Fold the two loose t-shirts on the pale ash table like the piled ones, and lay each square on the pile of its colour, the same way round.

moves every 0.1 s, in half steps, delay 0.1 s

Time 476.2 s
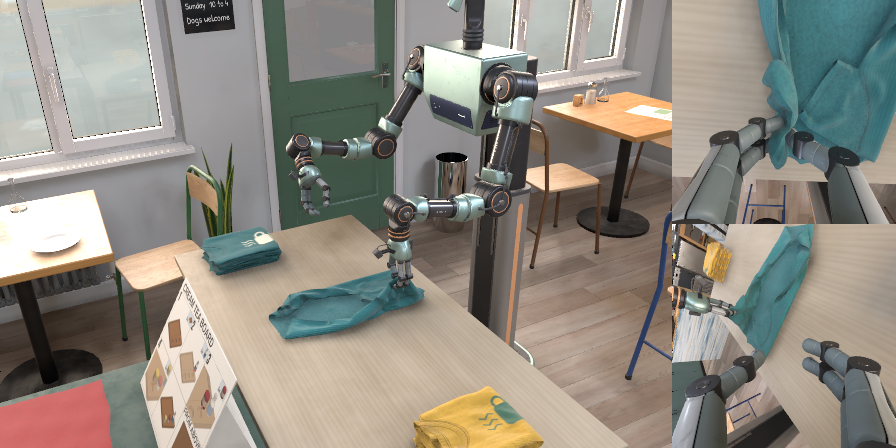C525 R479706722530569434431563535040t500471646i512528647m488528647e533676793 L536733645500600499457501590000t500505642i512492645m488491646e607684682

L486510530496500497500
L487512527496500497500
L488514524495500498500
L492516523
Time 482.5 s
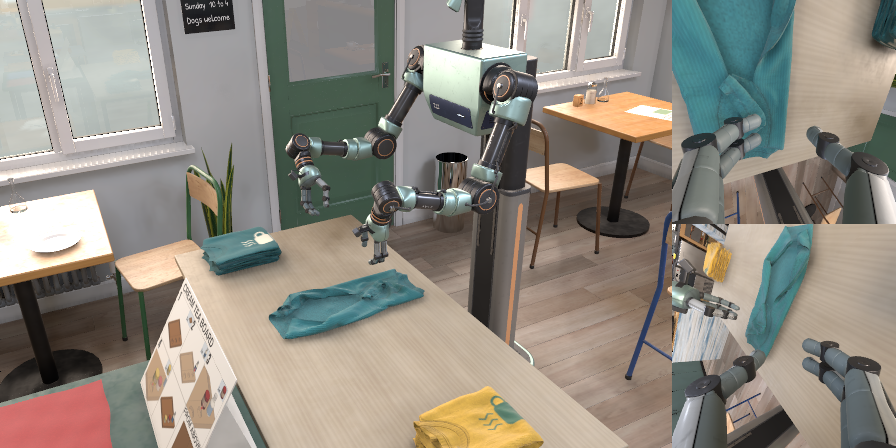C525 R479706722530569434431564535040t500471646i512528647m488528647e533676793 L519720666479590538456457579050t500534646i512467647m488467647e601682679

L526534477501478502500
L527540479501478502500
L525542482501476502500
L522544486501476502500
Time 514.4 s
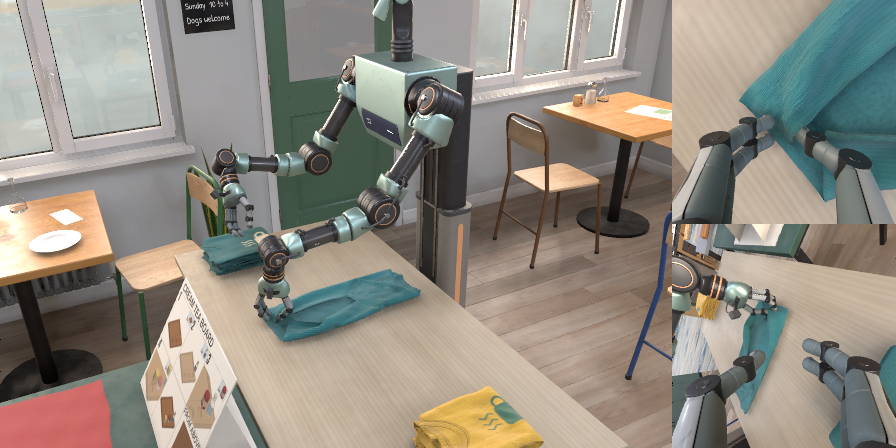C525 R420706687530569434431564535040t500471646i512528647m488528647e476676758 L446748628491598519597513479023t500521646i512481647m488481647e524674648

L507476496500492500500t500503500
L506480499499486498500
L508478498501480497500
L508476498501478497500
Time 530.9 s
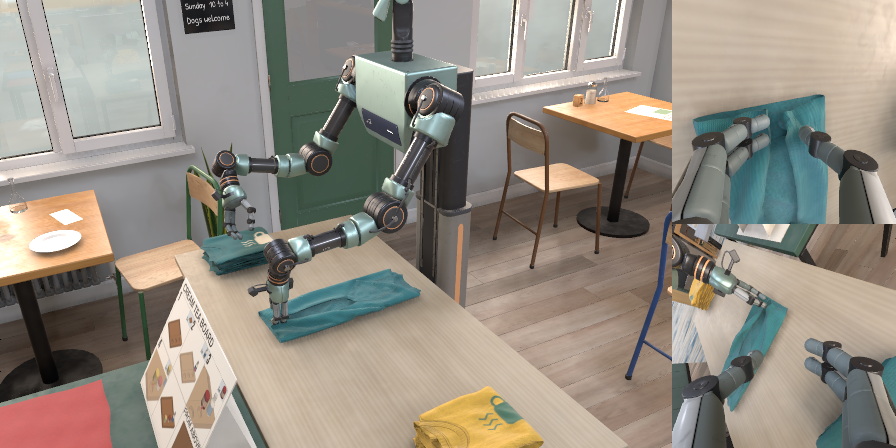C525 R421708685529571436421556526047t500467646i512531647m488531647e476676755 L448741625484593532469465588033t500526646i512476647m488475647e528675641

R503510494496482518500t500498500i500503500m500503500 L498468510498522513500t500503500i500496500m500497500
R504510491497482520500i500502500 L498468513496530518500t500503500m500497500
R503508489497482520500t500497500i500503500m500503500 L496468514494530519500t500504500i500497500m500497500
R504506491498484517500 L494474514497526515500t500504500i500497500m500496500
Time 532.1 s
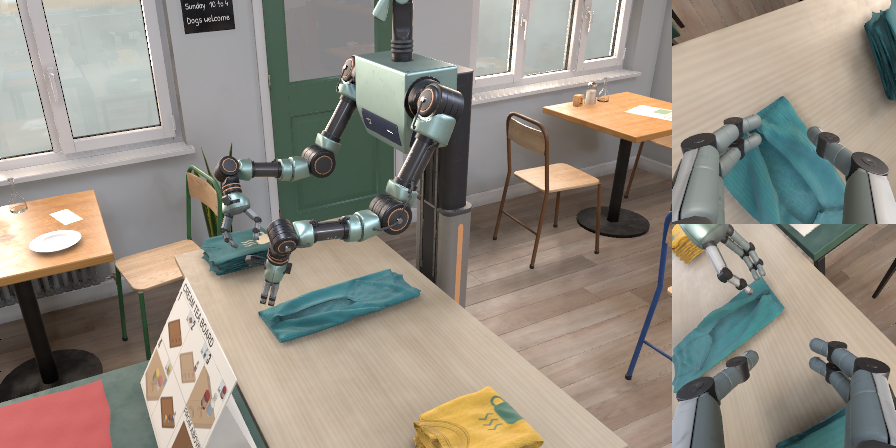C525 R421713681524576440404529498056t500463646i512536647m488536647e479676750 L445728631475590534517469594051t500535646i512467647m488467647e532678645

R502504495497490511500 L496486514497518511500
R504504495497490511500 L494486514497518511500
R504504495498490510500t500498500i500502500m500502500 L494486514498520513500t500502500i500497500m500497500
R503502496499490512500 L496488514498520513500
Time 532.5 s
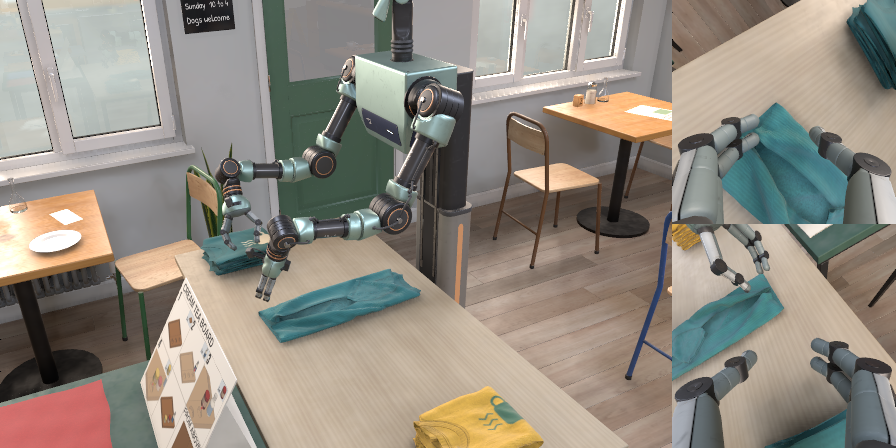C525 R422715680523577441403522491059t500461646i512537647m488537647e480676749 L443726634473589536532473591055t500537646i512465647m488464647e532678647

R503502496499492512500 L495490512496522514500m500498500
R503504496498492510500 L493490513496522514500
R504504495497492508500 L493490513496522514500
R504502498498494505500 L497492508497514508500
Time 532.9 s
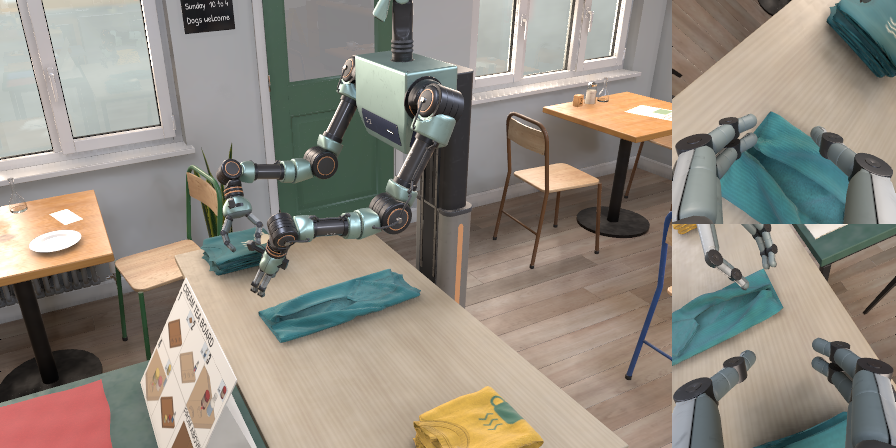C525 R422716679521578441402515484062t500460646i512539647m488539647e481676748 L442724636470587538548480585059t500538646i512462647m488462647e532678648

hold
hold
hold
R502500499500496504500t500499500i500501500m500501500 L498496505498508505500t500502500i500498500m500498500
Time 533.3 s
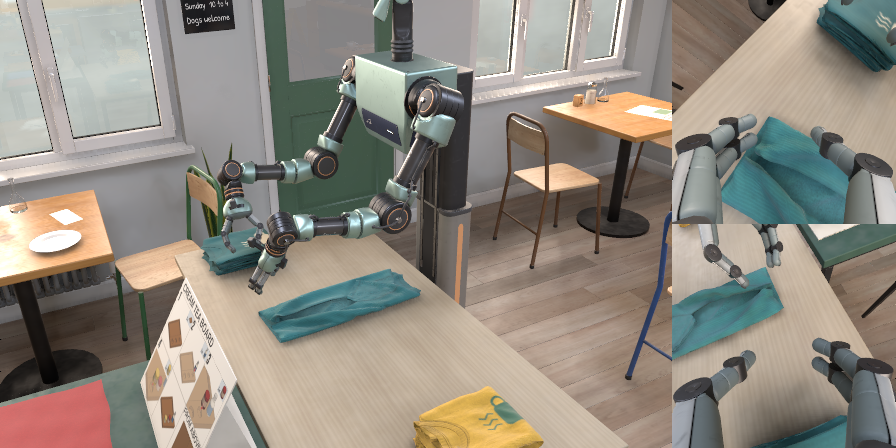C525 R422716678521578441402513483062t500460646i512539647m488539647e481676748 L441723637469587539552481583059t500538646i512462647m488462647e532678648

R503502496499492507500 L497494511497518511500
R502504495498492510500 L496492514498522513500t500502500
R503504496498492510500t500498500i500502500m500502500 L495492512498522513500t500503500i500497500m500497500
R503504496498492510500 L493490513498520513500
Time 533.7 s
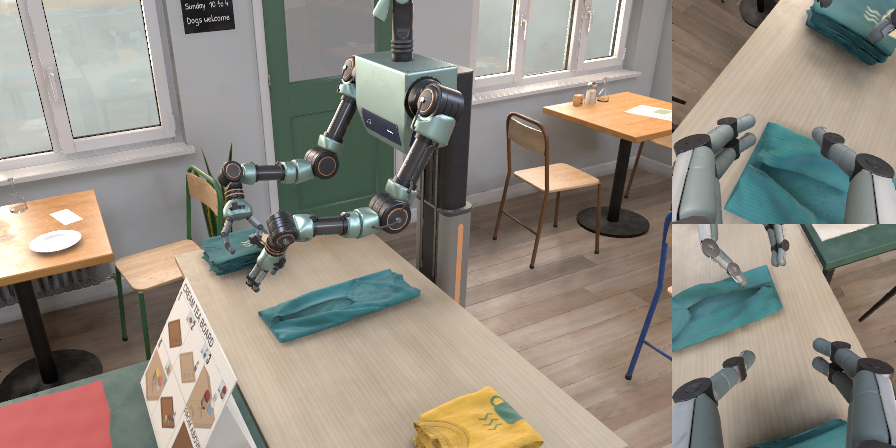C525 R422717677519579442403507477064t500459646i512540647m488540647e482676747 L440722639468585541565488575063t500541646i512460647m488460647e531678648

R503502496497492508500 L493492513496520514500
R504502498499492507500 L495492512498518513500
R504502498500492509500t500498500i500502500m500502500 L496492514498520513500t500502500i500498500m500498500
R504504495498490510500 L494492514496524514500
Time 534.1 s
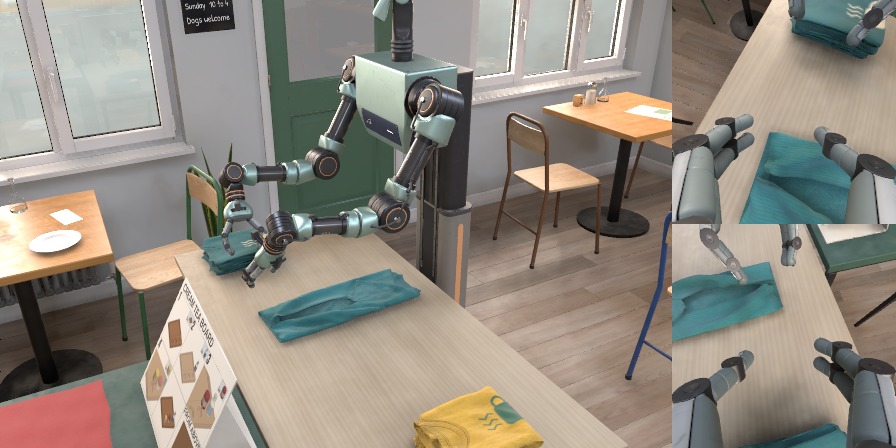C525 R422718677518580443404501471067t500457646i512541647m488541647e482676746 L438721642466583544575496566067t500543646i512458647m488459647e531678649

R503506494498488513500t500498500i500503500m500503500 L492492515495528516500t500503500i500498500m500498500
R503506494498488513500 L491492516496528518500t500502500i500498500m500498500
R502504495497490511500t500499500 L492492515495524516500
L498494510497514508500
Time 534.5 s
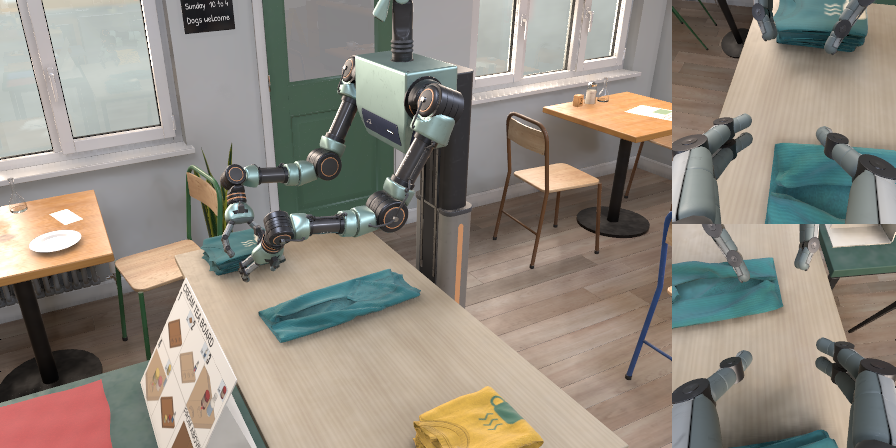C525 R422719675516580443407493464071t500456646i512544647m488544647e484677745 L436720645466581548586507550071t500545646i512456647m488456647e529677649

R503498501499498503500 L502496504499506503500
hold
R503498501
hold
B495502500
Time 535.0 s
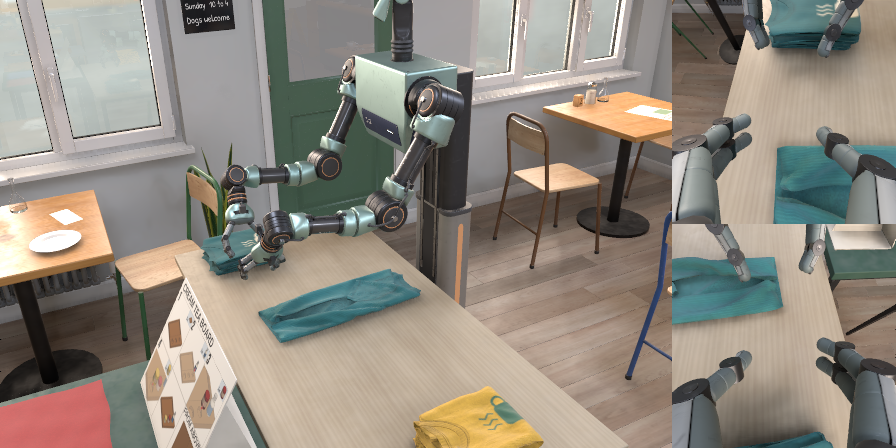C525 R422720675516580442407492463071t500455646i512544647m488544647e484677745 L436720645466580549588508548072t500545646i512456647m488456647e529677649

L501498502 B487505500
B477508501
B468511501
B459514501
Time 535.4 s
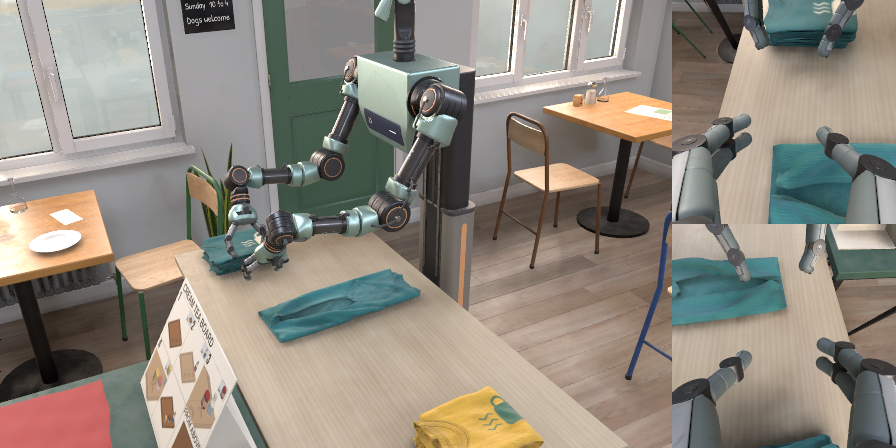C525 R428720675516580442408492463071t500455646i512544647m488544647e493677746 L442720646466581549587508548072t500545646i512456647m488456647e538677650

B450518501
B445519502
B440521502
B437522502
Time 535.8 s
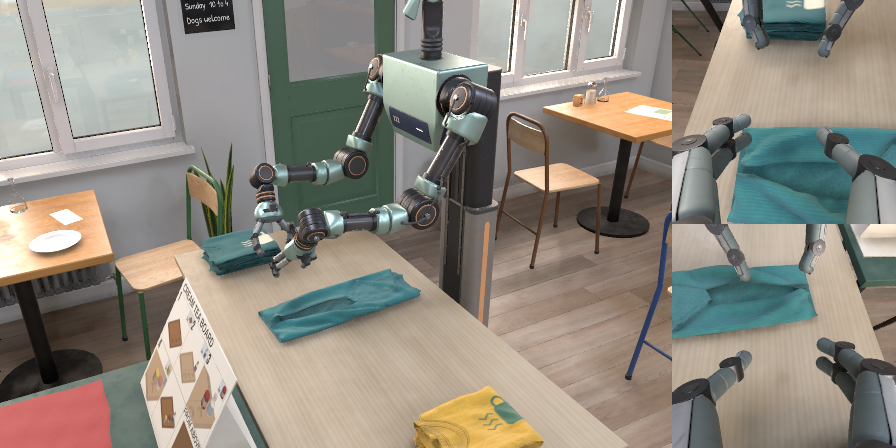C525 R451720677516580443408492462071t500455646i512544647m488544647e516677748 L465720648466580549587508548072t500545646i512456647m488456647e562677653

B434524502
B431524502
B434523502
B435523502
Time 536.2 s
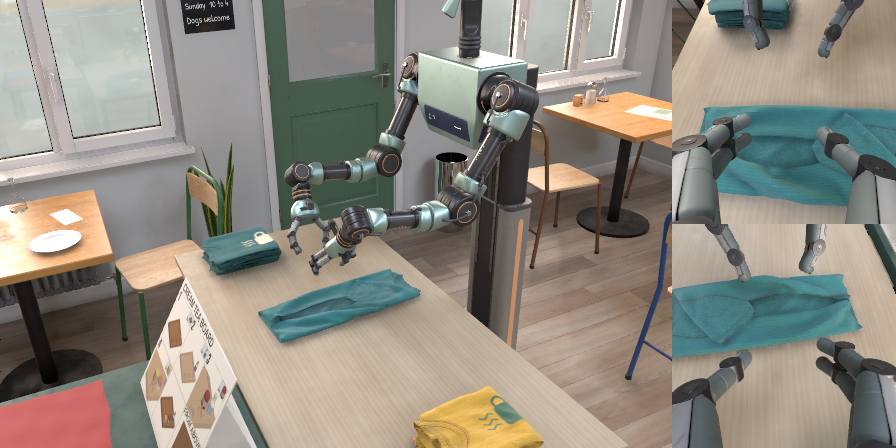C525 R481719679516580443408492462071t500455646i512544647m488544647e545677751 L495719650465580548587508549072t500545646i512456647m488456647e591677655

B437523502
B442521501
B448518501
B456515501
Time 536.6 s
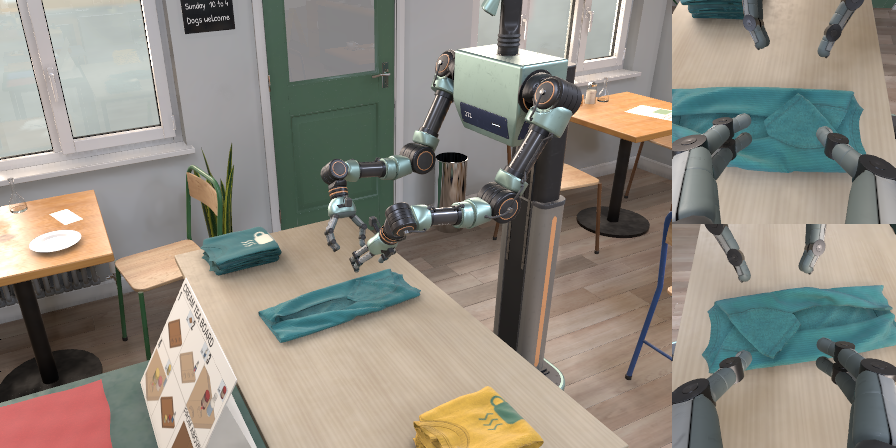C525 R508719682517580443408492462071t500455646i512544647m488544647e570677753 L522719652465580548587508549072t500545646i512456647m488456647e617677658

B463513502
B472510501
B481507501
B492503500
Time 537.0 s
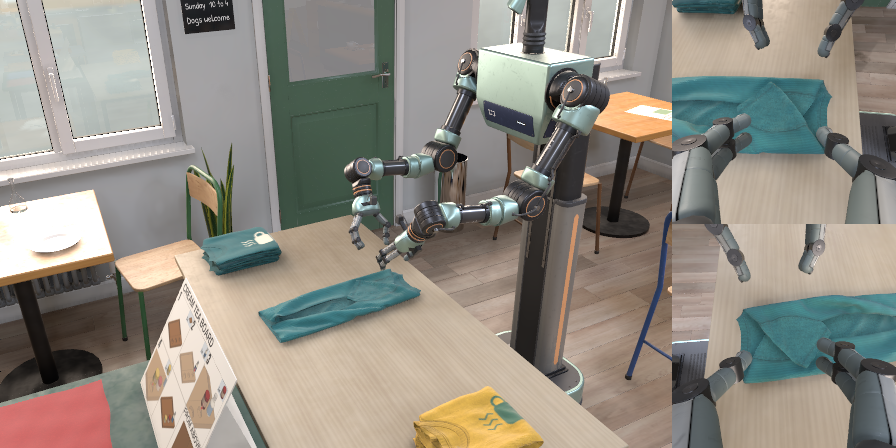C525 R523719683517580443408492461071t500455646i512544647m488544647e583677755 L538719653465580548587508549072t500545646i512456647m488456647e630677659

hold
hold
R499502503 L499502503 B500500500
R505510502e500514500 L505510502e500514500
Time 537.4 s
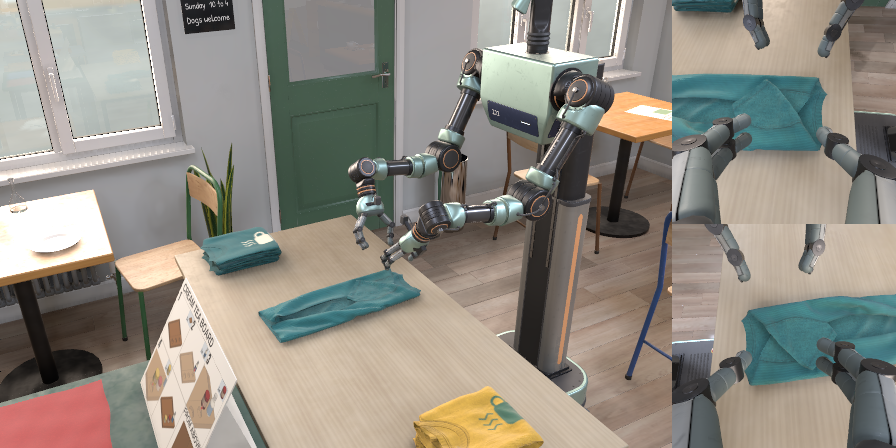C525 R523720683517580443408492461071t500455646i512544647m488544647e584677755 L538720653465580548587508549072t500545646i512456647m488456647e631677659

R508524503e499530498 L508524503e499530498
R505532502e497538499 L505532502e497538499
R500528500e495530498 L501530502e496530497
hold
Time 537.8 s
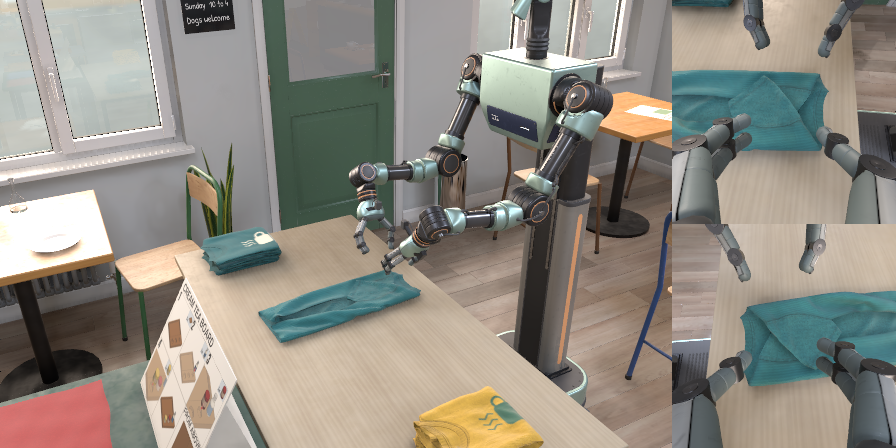C525 R524726683517580443408492461071t500455646i512544647m488544647e584683755 L539726654465580548587508549072t500545646i512456647m488456647e631684659

R500502500
hold
hold
hold
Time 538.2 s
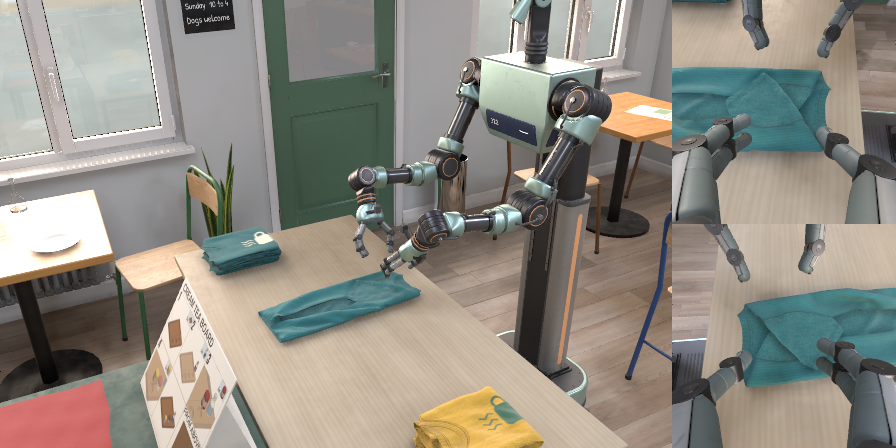C525 R524727683517580443408492461071t500455646i512544647m488544647e584684755 L539726654465580548587508549072t500545646i512456647m488456647e631684660

R500506500 L498506501
R496514497 L494514501501498502500
R494520497497500499500 L490520503
R493522495497498499500 L490524503503498501500
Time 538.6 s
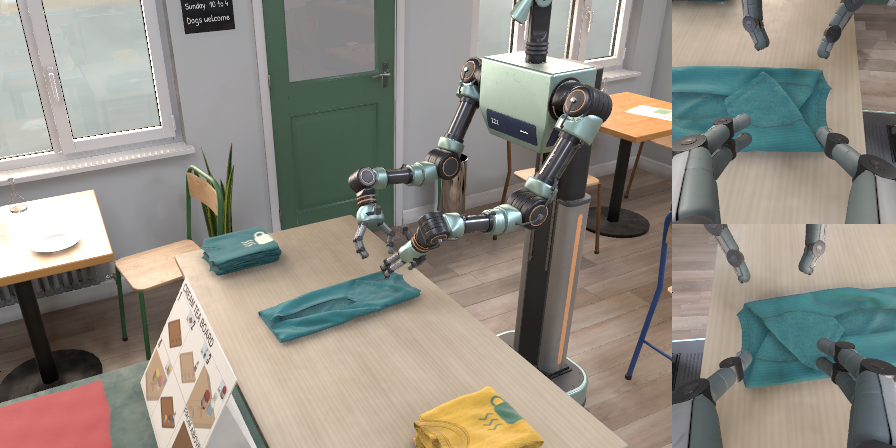C525 R523729682517580443408492461071t500455646i512544647m488544647e583683754 L538729654464580548586508550072t500545646i512456647m488456647e631684659

R492526493497498499500 L488526504503498501500
R491526491496498500500 L488526504502498504500
R492528493 L487528505502498504500
R492530493497500499500 L487530505504496503500
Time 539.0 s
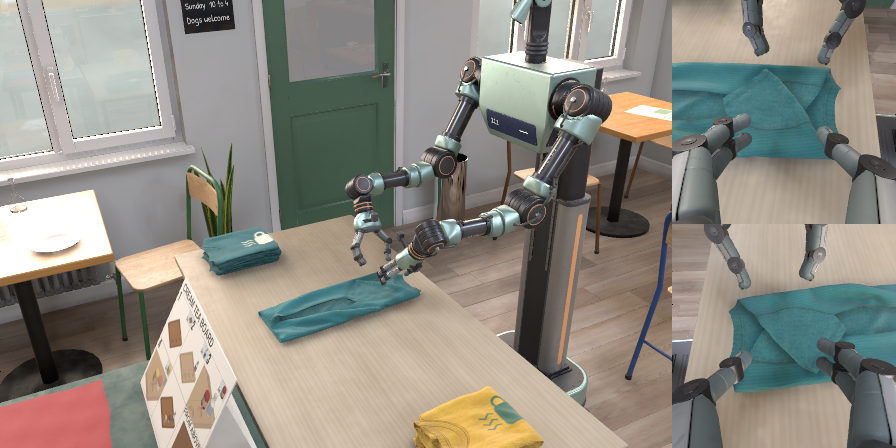C525 R521734681518578441409491460071t500455646i512544647m488544647e580681754 L535735654463579549585509551072t500545646i512456647m488456647e629683659

R492530493497500499500 L487528505
R492528493497498499500 L488528504501498502500
R492526493497498499500 L488526504502498504500
R492524493497498499500 L490524503
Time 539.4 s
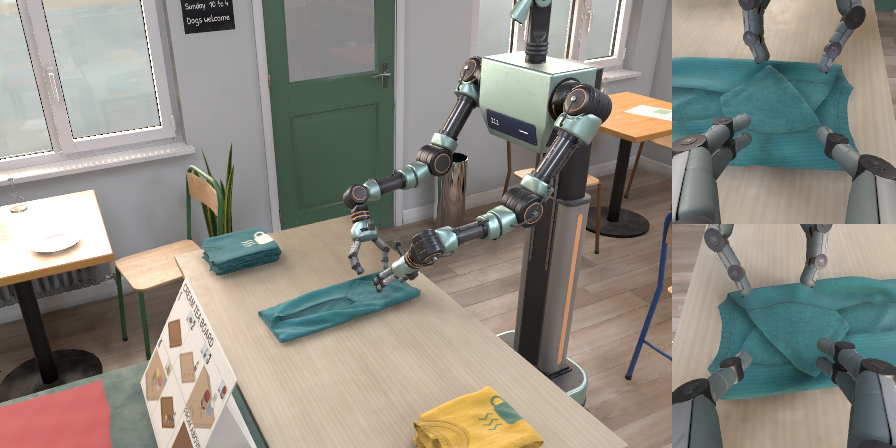C525 R519741679520577440409492459071t500455646i512544647m488544647e575678753 L532741655461577550585508553072t500545646i512456647m488456647e626681658

R494520494 L492520502501498502500
R495516496498500501500 L495518503501498502500
R500518500 L497518504
R501518502 L501518502
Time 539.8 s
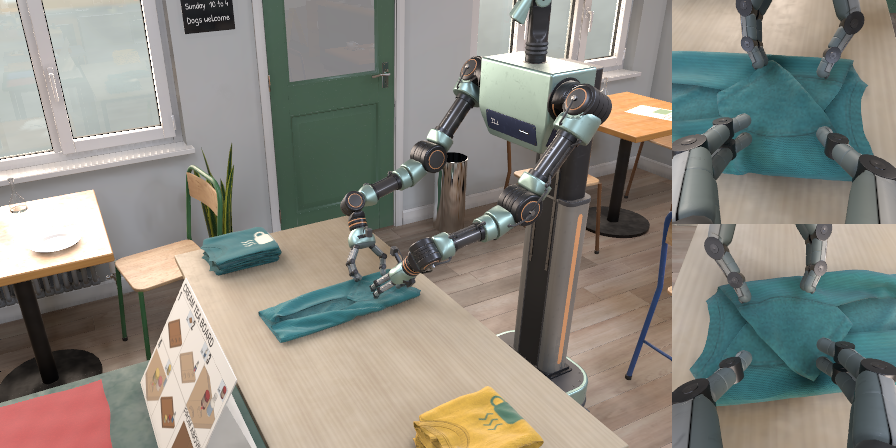C525 R517746677520576439409491459071t500455646i512544647m488544647e571674751 L530746655459576550584509554072t500545646i512456647m488456647e624679657

R504516503 L503516501
R503510501 L503510501
R503506501 L503506501
R503502501 L503502501
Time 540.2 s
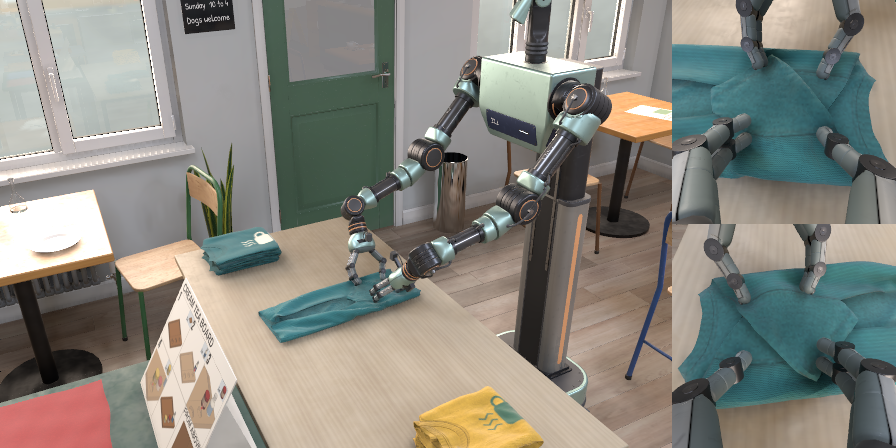C525 R518749678520576438409491459071t500455646i512544647m488544647e569672750 L530749655459576550584509554072t500545646i512456647m488456647e623678656

R507500505 L506500503
R513500507 L512500505
R519500510 L516500509
R522498511t500499500 L520498512
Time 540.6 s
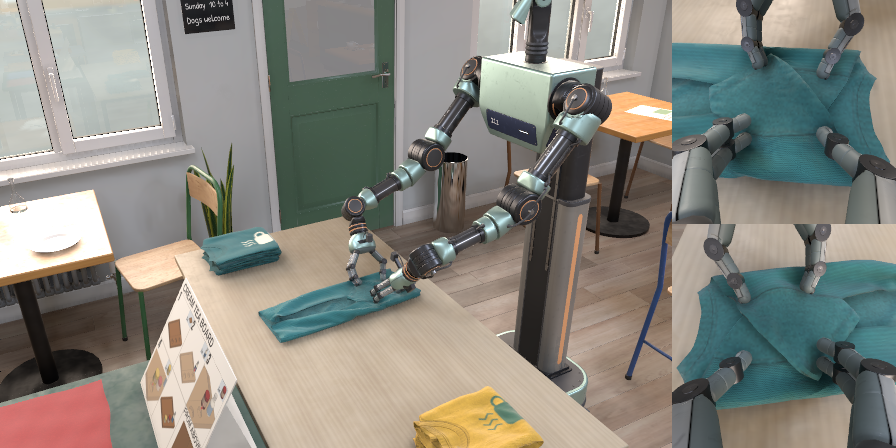C525 R518749678520576438409491459072t500455646i512544647m488545647e570674751 L530749656459576550584509554072t500545646i512456647m488456647e624679657

R524500512 L520498512m500501500
R523500513500502500500 L520498512500502500500
R524500515m500498500 L521498514t500500499
R526500516 L524500515
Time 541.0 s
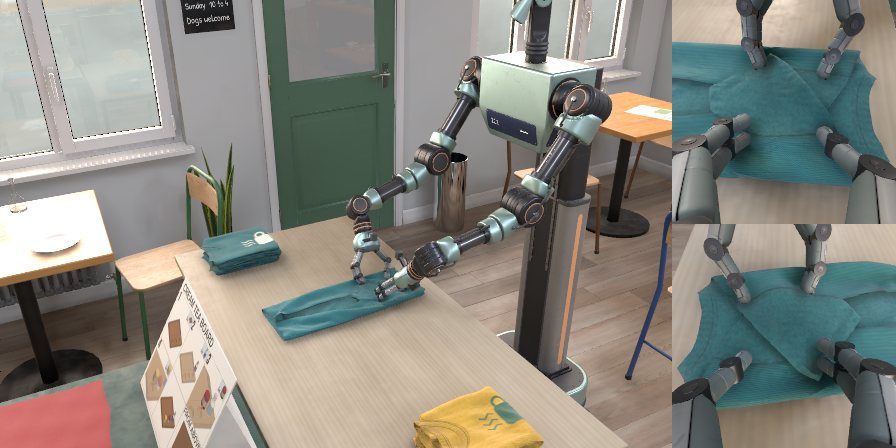C525 R522749680519576438409490460072t500456646i512544647m488545647e578680755 L534749658459576551584509553072t500545646i512456647m488455647e629683660

R528498515 L525498514
R528498515t500498500 L525498514500502500500t500501500m500502500
R529500516500502500500m500498500 L525500514
R527500517m500498500 L525498514
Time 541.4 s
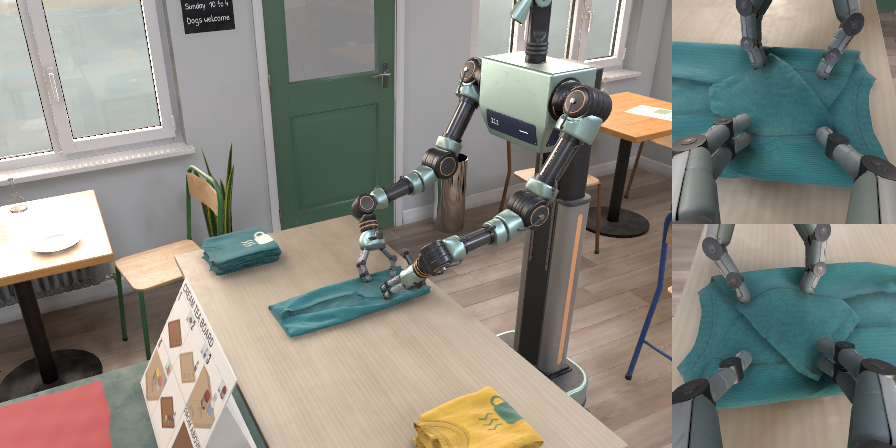C525 R527749683519576438409490460072t500455646i512544647m488545647e585685757 L539749661460576551584509553072t500545645i512456647m488456647e634686663

R529500516 L526498516
R528498515 L526498516500502500500
R528498515499502498500m500498500 L526500516t500501501
R526500516 L525498514
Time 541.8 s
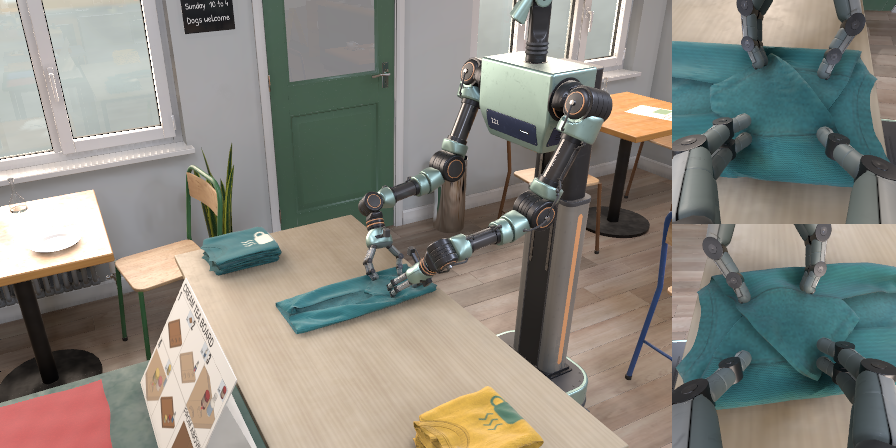C525 R533749686518576438408490461072t500455646i512544647m488544647e591688760 L544749664460576551585509552072t500545645i512456647m488456647e640689666

R526500516 L525500514
R526500516 L524500515500502500500
R526498516m500498500 L524498515
R525498514502502499500t500499499 L524498515t500499500
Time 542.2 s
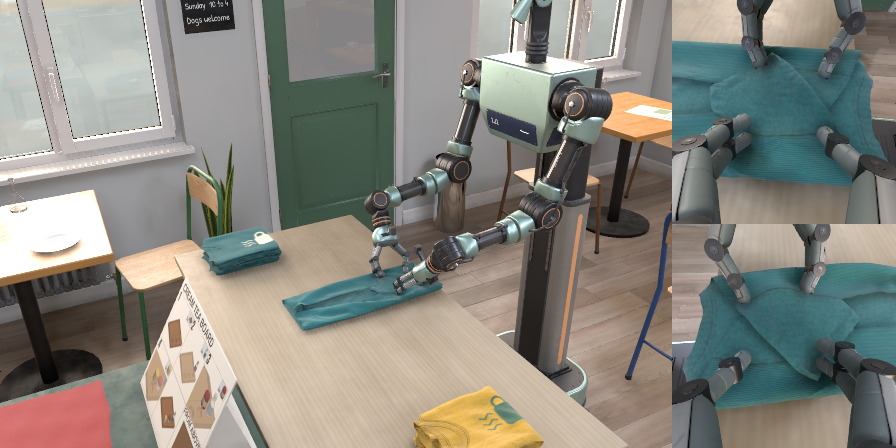C525 R538749689518576437408490462072t500455646i512544647m488544647e597691763 L549749667461576551585509551072t500546646i512456647m488456647e644691669

R523500513 L523500513
R522500511 L520500512m500501499
R520500512t500501500 L519498510500502500500
R519500510 L517498511
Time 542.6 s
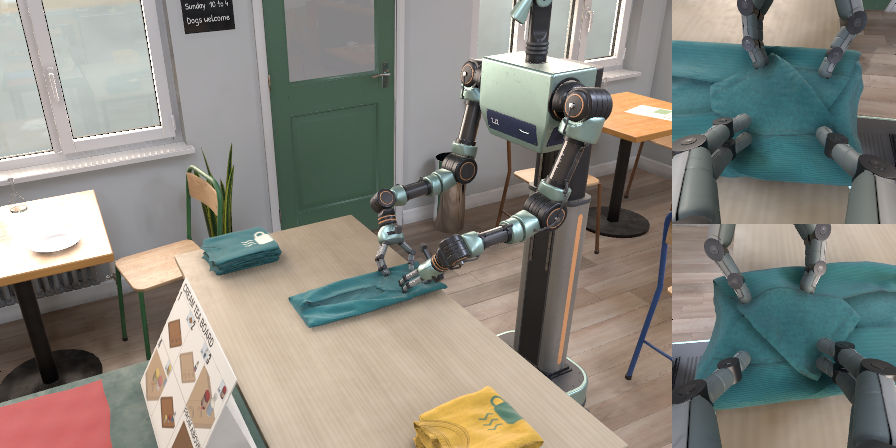C525 R542749692518576438408491463073t500454645i512544647m488544647e602692765 L553749669461576551585509551071t500545646i512456647m488457646e648692672

R516500509t500501501 L515498510t500501499
R515500508 L514500509
hold
Lt500501500m500500501
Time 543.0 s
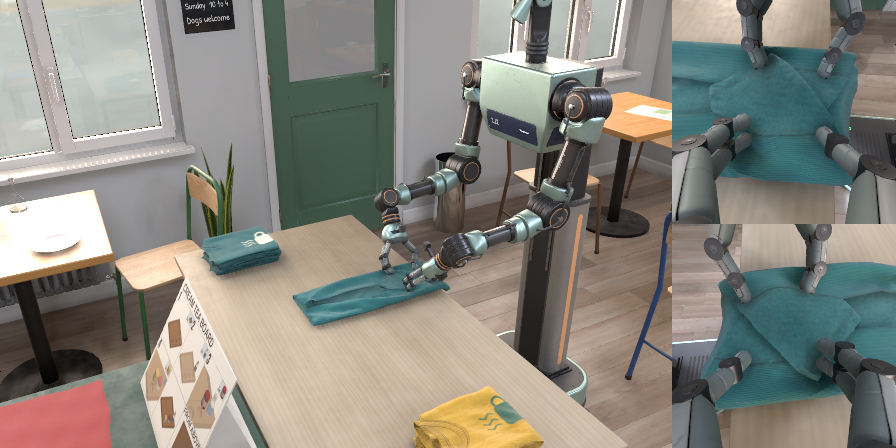C525 R545749694518576438408491463072t500455646i512544647m488544647e605693766 L556749671461576552586509551071t500545645i512456647m488457646e651693673

hold
Lm500500501
L503496501
L503488501
L500478500
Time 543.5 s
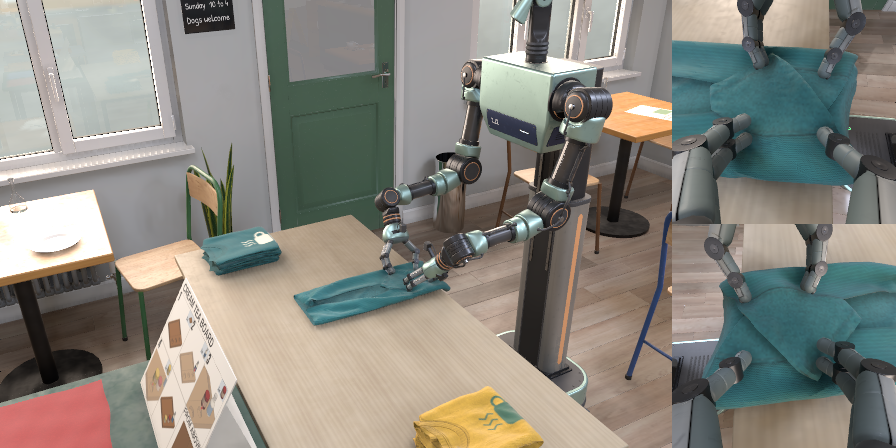C525 R545749694518576438408491463072t500455646i512544647m488544647e605693766 L556749671461576552586509551072t500546645i512456647m488456647e651693673

L496468497
L494464494t500499500i500501500
L492466489496502497500t500495500i500503500m500503500
L484468483493504495500t500497500m500502500
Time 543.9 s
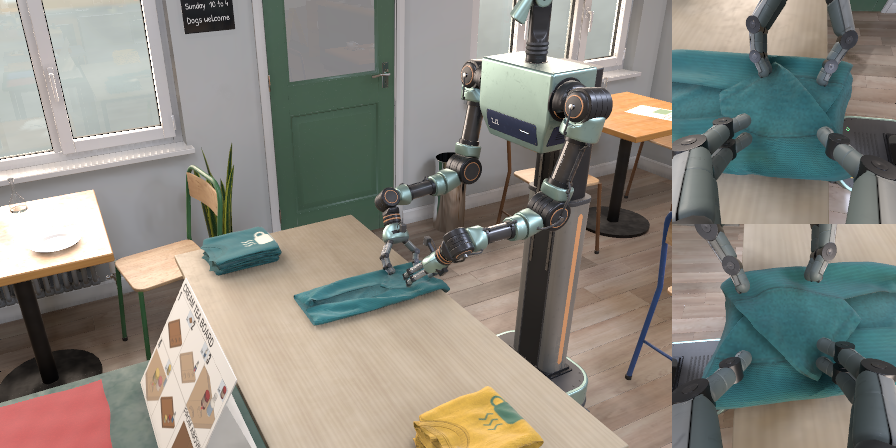C525 R545749694518576438408491463072t500455646i512544647m488544647e605693766 L556743670461576552586509551072t500545645i512456647m488456647e650692673

L477472478489506492500t500495500i500504500m500504500
Rt500499500 L473478474487506493500t500498500i500502500m500502500
L465482469487506493500t500496500i500503500m500503500
L461486464487506493500t500499500
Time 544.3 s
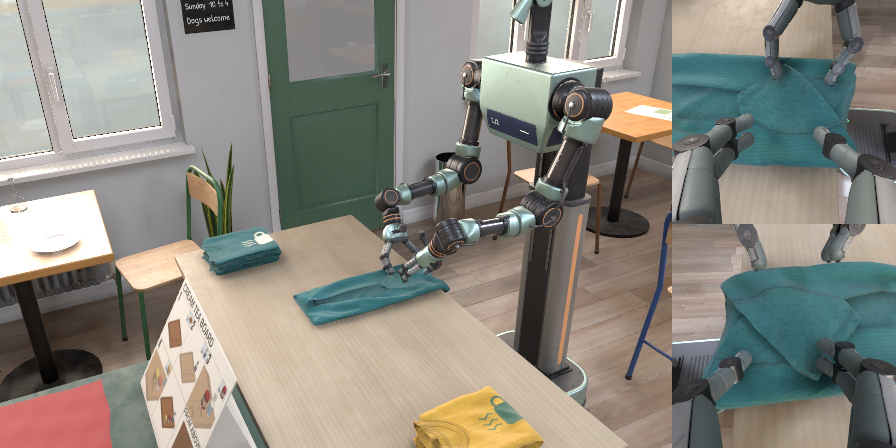C525 R545749694518576438408491463072t500455646i512544647m488544647e605693766 L550738665467582547588509546064t500541645i512460647m488460647e641690670

L457492462487506493500t500496500i500503500m500503500
L453494459487506493500t500500501i500501500m500501500
L453498459491504496500
L453500462495502498500t500501500
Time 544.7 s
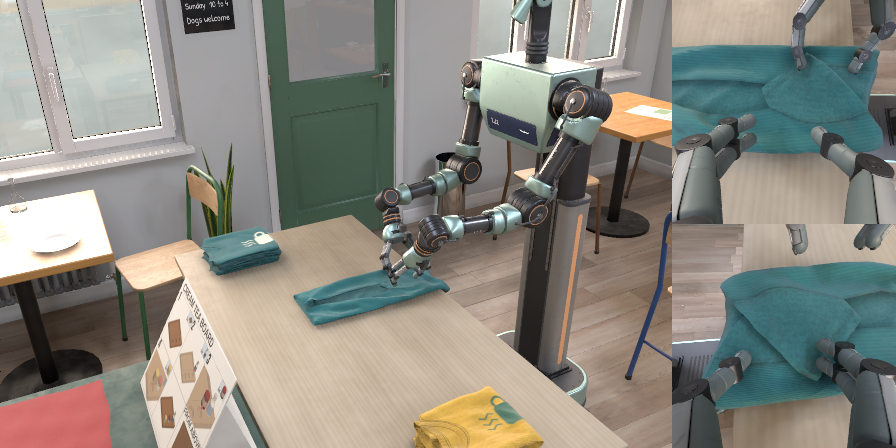C525 R545749694518576438408491463072t500455646i512544647m488544646e605693766 L541737656473587541591508542060t500539646i512462647m488462647e628683663

L458506468
L461508473
L469516480
L479522486
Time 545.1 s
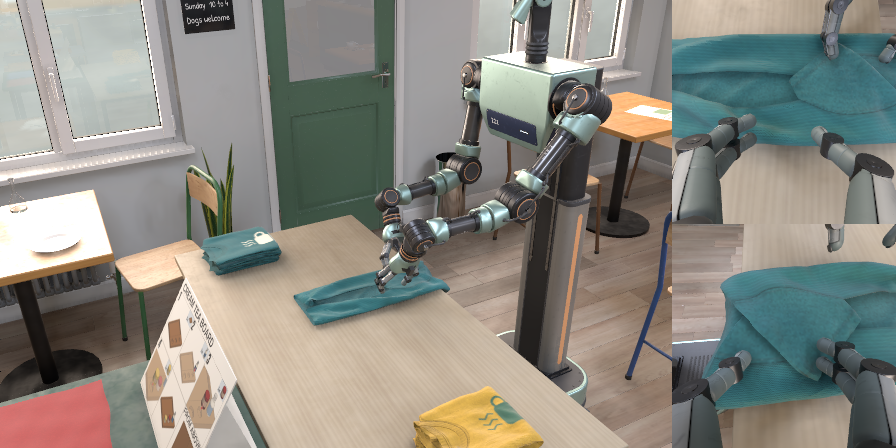C525 R545749694518576438408491463072t500455646i512544647m488544646e605693766 L532739650474588540591508541060t500539645i512462647m488462647e619675657

L490528494
Rt500500499 L495530498
Rm500499500 L496530502
L499526503
